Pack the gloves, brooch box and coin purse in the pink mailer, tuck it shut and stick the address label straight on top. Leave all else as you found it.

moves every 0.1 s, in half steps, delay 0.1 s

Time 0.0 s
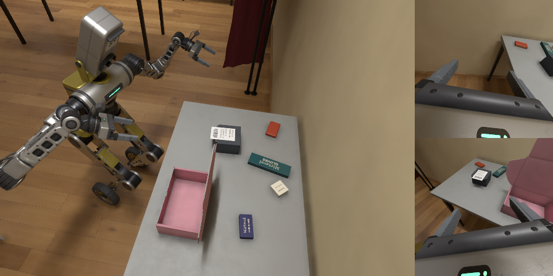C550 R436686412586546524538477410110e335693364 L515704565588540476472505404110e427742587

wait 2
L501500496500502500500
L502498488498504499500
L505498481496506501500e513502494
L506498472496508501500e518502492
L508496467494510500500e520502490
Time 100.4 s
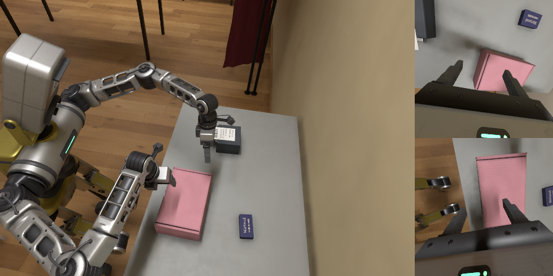C550 R467701364515596525599486493081e433663284 L508701399507597475490476403090e446653455

R499500496 L500500494
hold
R500500500
hold
hold
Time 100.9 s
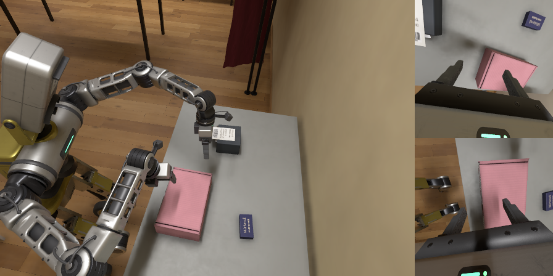C550 R466701365515596525599486495081e434663285 L507701401507597475492476403090e444653457

hold
hold
L500502494496502501500
L498504482490504498500
L496508469482506498500
L493508455471510498500
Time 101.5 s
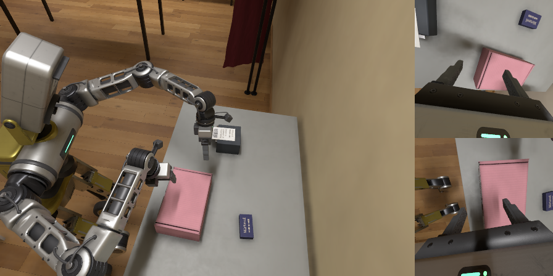C550 R466701365515596525599486495081e434663285 L507702398507594468489469406090e445654458

L493504444463512497500e500526517
L493498438455510494500e498532525
L492488433448508492500e495538530
L494474434440504489500e494542534
L498460440436498488500e492546535
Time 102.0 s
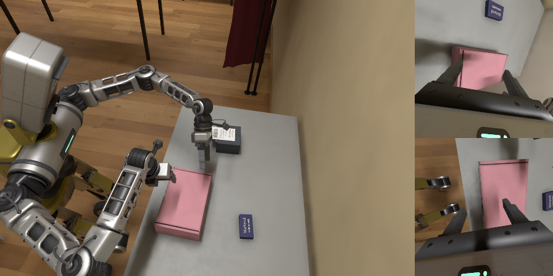C550 R466701365515596525599486495081e434663285 L505701382508575434480437425090e444661462

L504446453435492487500e486552540
L512436472433484486500e483556541
L523428495433474486500e475556546
L532428522436464488500e471560545
L542432549444458490500e467556543
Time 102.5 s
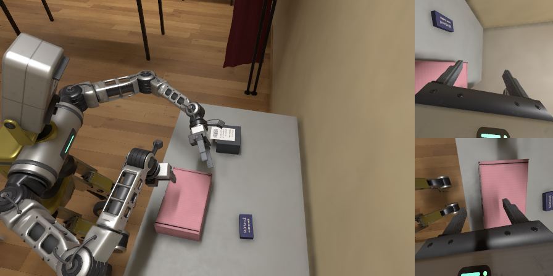C550 R466701365515596525599486495081e434663285 L508685375527522406477407471090e440675473

L546444574449452494500e464552542
L547460594456446499500e459550543
L544480609464442504500
L536498617473442509500
L528514623482444515500e453534536
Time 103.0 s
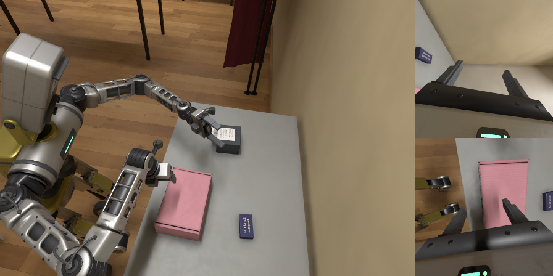C550 R466701365515596525599486495081e434663285 L520674398569487429481402500090e430688485

L518528621489446519500e454530532
L506544613494452521500e455524531
L495548602498456523500e458518527
L488550591502462524500e462514522
L482550579506468525500e467508520
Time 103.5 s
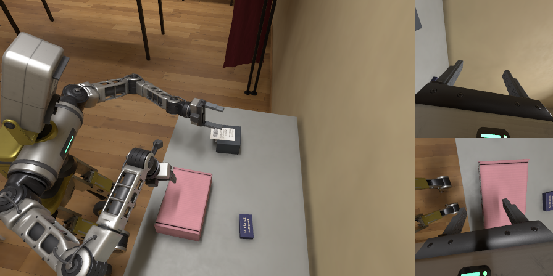C550 R466701365515596525599486495081e434663285 L522683429595499468500400502090e418695494

L478546567506474524500e470506517
L477540553506480519500e476504515
L479532541505484515500e481502510
L485524529504488512500e489500507
L490514516503494510500e495500502
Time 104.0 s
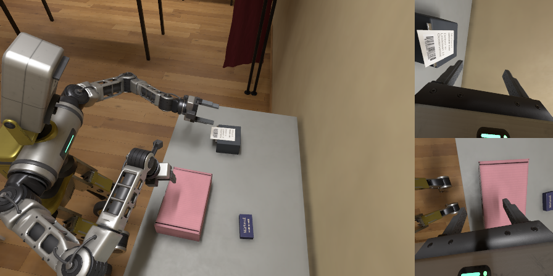C550 R466701365515596525599486495081e434663285 L516695445598519489519402498090e410696499

L495506507
hold
hold
L490520503500498500491
L476544506500498500460
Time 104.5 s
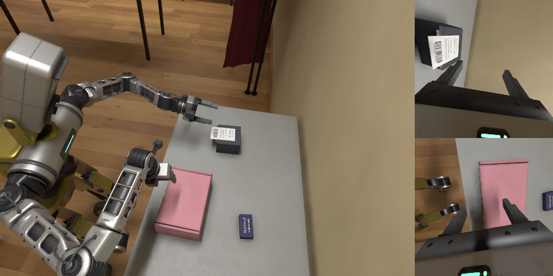C550 R466701365515596525599486495081e434663285 L515696446597521490521402498085e409697499

L466568507500498500462
L461582503500500500478
L455586501
L457578501
L474558501501500498500
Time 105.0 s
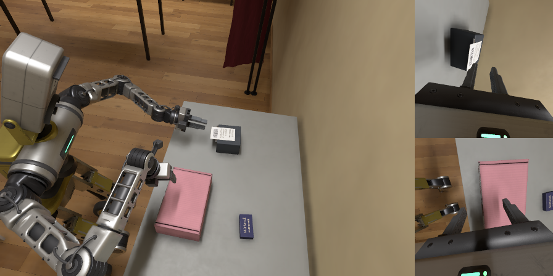C550 R466701365515596525599486495081e434663285 L505716447597521491521402498030e400702501

L496540501
L503520499
L503506499
hold
hold
L518504498
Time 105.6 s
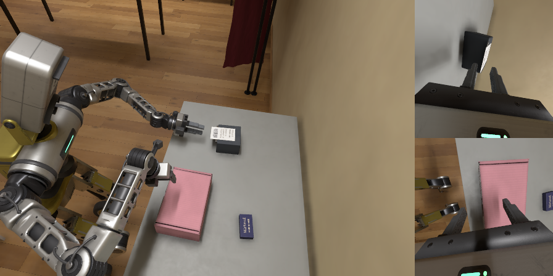C550 R466701365515596525599486495081e434663285 L503723447597520491520402498030e396707500

L537506496
L548508496
L546506495
L541506498
L533504497
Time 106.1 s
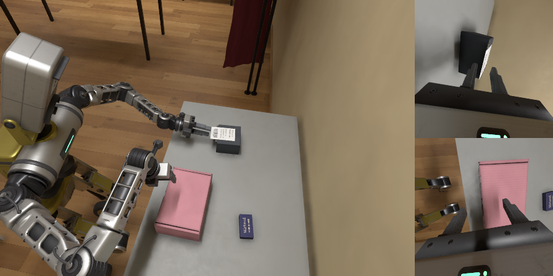C550 R466701365515596525599486495081e434663285 L512724446597520491520402498030e402710496

L518502498
hold
L500500500
L499500502500500500470
hold
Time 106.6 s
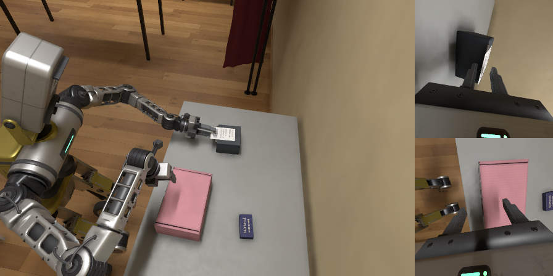C550 R466701365515596525599486495081e434663285 L517725445597520491520402498030e405711493

L500500500
hold
hold
hold
R508500496502508501500 L496482501
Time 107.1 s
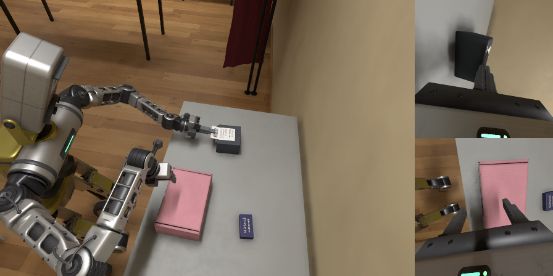C550 R466701365515596525599486495081e434663285 L517724446598520491520402498000e405711493

R517502493504516499485 L491460501
R524502492508524501500 L485434501
R529504491508530501461 L482428498
R536506489510534502500 L480420484
R537506486510536502478 L474420465497502501500e517464511
